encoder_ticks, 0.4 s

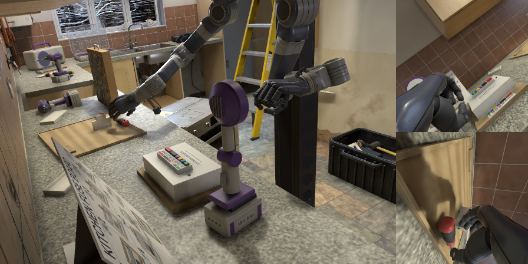R joints 59 53 -105 85 -10 -70 32, 550 -378 964, 10 -77 -63, 99 13 0, 48, tips 15 15 125, 21 78 125, 4 79 125, -12 80 122, -27 81 109. L joints 87 -16 -4 124 79 -102 -75, 313 313 1089, 61 -17 -77, -74 21 -64, 0, tips 18 -37 106, 19 -57 108, 6 -43 74, -10 -40 66, -21 -39 59. Torso joints 729. Base. Camera 868 1016 1402, -41 -83 -37, -87 48 -10
2717,2649,855,3013,1932,1255,2409,48,15,15,125,21,78,125,4,79,125,-12,80,122,-27,81,109,3038,1865,2003,3457,2943,883,1199,0,18,-37,106,19,-57,108,6,-43,74,-10,-40,66,-21,-39,59,729,0,0,2048

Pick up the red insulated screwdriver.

2708,2621,843,2965,1898,1286,2438,49,15,15,125,21,78,125,4,79,125,-12,79,122,-27,81,109,3038,1865,2003,3457,2943,883,1199,0,18,-37,106,19,-57,108,6,-44,74,-10,-40,66,-21,-39,59,729,0,0,2048
